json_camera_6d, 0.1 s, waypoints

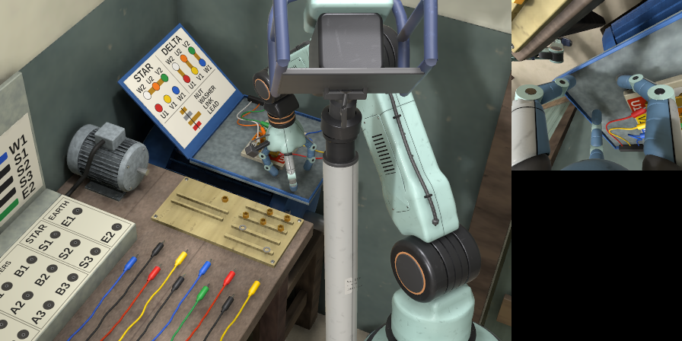R 82 8 1950, 16 78 61, -7 -61 79, 70, tips 0 -43 145, 37 21 145, -37 21 145. Base. Camera 1344, 2 -74 -67
{"arm": {"position": [0.082, 0.008, 1.950], "rotation": [-0.985, 0.165, 0.046, -0.065, -0.606, 0.793], "gripper": 0.070, "thumb": [0.000, -0.043, 0.145], "index": [0.037, 0.021, 0.145], "middle": [-0.037, 0.021, 0.145]}, "base": [0.000, 0.000, 0.000]}

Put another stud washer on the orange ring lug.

{"arm": {"position": [0.099, 0.016, 1.944], "rotation": [-0.985, 0.165, 0.043, -0.066, -0.601, 0.796], "gripper": 0.071, "thumb": [0.000, -0.043, 0.145], "index": [0.038, 0.021, 0.146], "middle": [-0.037, 0.022, 0.145]}, "base": [0.000, 0.000, 0.001]}
